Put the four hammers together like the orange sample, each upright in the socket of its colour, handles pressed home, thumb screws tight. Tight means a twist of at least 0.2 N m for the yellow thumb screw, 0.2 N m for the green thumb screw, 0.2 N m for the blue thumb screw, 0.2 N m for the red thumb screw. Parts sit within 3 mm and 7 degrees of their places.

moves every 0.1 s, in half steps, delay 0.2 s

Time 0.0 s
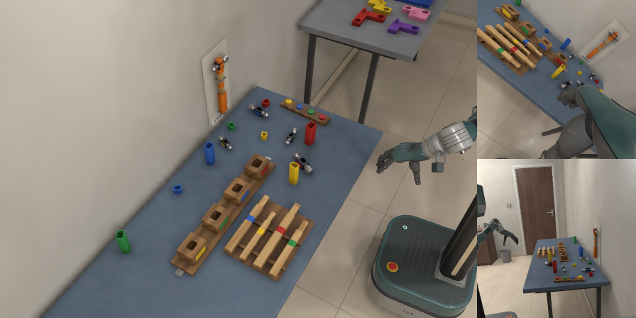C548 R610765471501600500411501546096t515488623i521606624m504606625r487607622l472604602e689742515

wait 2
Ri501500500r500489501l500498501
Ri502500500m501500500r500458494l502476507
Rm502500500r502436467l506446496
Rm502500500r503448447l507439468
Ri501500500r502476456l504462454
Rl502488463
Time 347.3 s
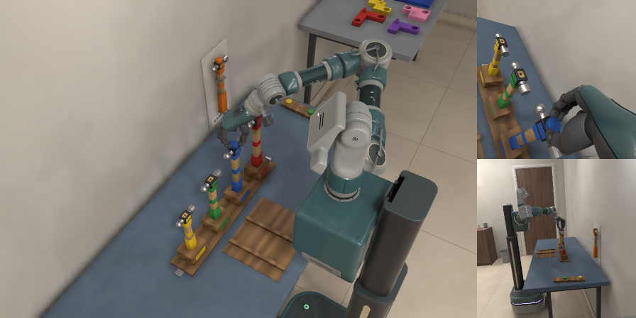C548 R484750496496600500400496494018t516532623i523563625m506566625r490541563l479539557e587697525

R499498496500568500500t501514495i499493498e472488504
R499498496501584502500t501513496i499494498m500491497r500500497l500500498
R499498496501596502500l500500498
R499498496498604501500t501515496r499501497l500500498
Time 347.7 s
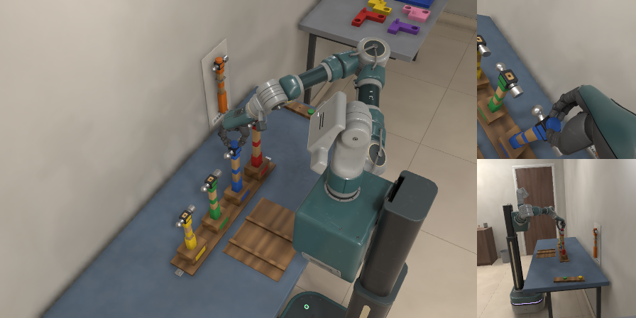C548 R484750496496600501407496538019t516531624i523563625m506566625r491541560l479540554e581693526

R499498496498608501500t501516495i499493498m500490496l500501498
R499498496500610500500t501517494
R501498496500610500500r500501498l500501499e380458465
R500500494499610498500t502516495e392456455
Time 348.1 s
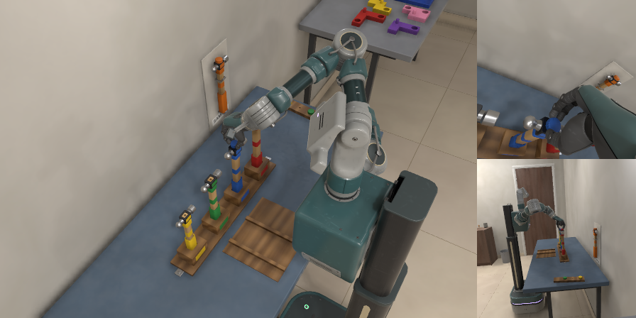C548 R483749496497600503450496587019t515530624i523563625m506566625r490541557l479541552e558683523

R501500496498610499500e409456449
R501498496498610499500e424462451
R501498498498610501500e439468453
R501498498500610500500
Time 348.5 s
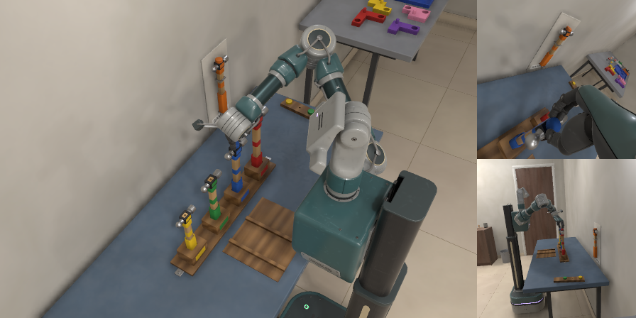C548 R483749496501600503537496593019t516530624i523563625m507565625r490542556l478541551e538674513

R499498498500610500500e462506484
R499500498498610501500
R501498498498608501500
R501498498498608501500
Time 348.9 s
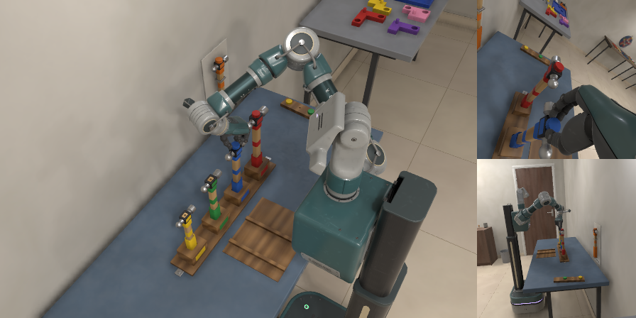C548 R483749496503600502588496547019t516530624i523563625m507565625r490542556l478541551e530674508

R501498498499608502500
R501498498499608502500t501515496i499494499m499491497r500501500
R501498498498610501500t501517495i499493498m499490496
R501498498498610501500t501514496i499495499m499491497e559526540
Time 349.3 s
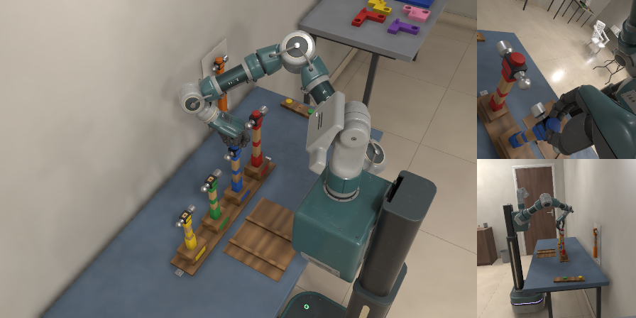C548 R483749496503600499595497470019t516530624i523563625m507565625r490542556l478541551e533678512

R501498498500608500500t500510497i499496499m500493498e580544550
R503498497500608500500t500511497e592544547
R501498498499610502500t500509498i500497499e602540540
R501498498499610502500t501511497i500496499
